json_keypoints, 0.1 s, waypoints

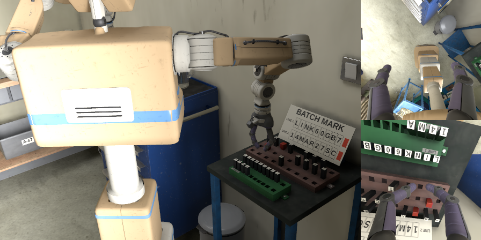R 268 -477 87, 0 1 -100, 67 74 0, 20, tips 0 -18 146, 0 18 147. L 398 98 388, 0 0 -100, 0 -100 0, 126, tips 0 75 146, 0 -74 147. Base. Camera -1059 -342 859, 89 11 -44, 9 -99 -8
{"right": {"points": [268.3, -477.2, 207.0, 254.5, -491.2, 87.0, 281.0, -461.8, 87.0], "thumb": [0.0, -18.2, 145.5], "index": [0.0, 17.9, 146.6]}, "left": {"points": [398.0, 98.2, 508.0, 397.7, 25.4, 387.8, 397.8, 171.5, 388.1], "thumb": [0.0, 74.6, 146.0], "index": [0.0, -74.1, 146.5]}, "base": [0.0, 0.0, 0.000]}

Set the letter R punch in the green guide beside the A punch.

{"right": {"points": [293.2, -491.7, 207.1, 275.9, -501.2, 87.2, 310.4, -482.1, 87.1], "thumb": [0.0, -17.5, 145.5], "index": [0.0, 18.1, 146.5]}, "left": {"points": [397.5, 98.2, 508.2, 397.4, 25.3, 388.1, 397.4, 171.4, 388.2]}, "base": [-0.1, 0.2, 0.001]}
